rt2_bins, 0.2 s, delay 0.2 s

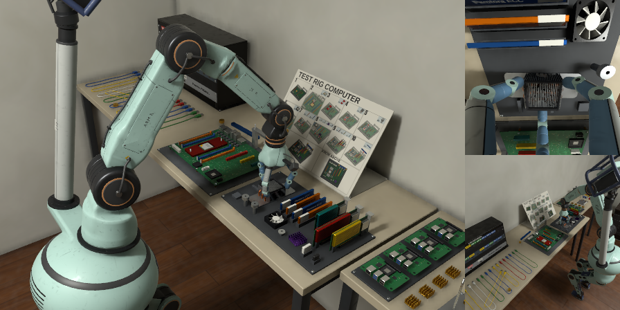R 430 -90 41, 0 -1 -100, -85 53 0, 68, tips 0 -43 147, 37 23 147, -34 20 147. Base. Camera -385 -991 891, 50 69 -52, 81 -59 0

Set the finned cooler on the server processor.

0 128 128 134 128 128 128 164 128 128 128 128 128 128 128 128 128 128 128 128
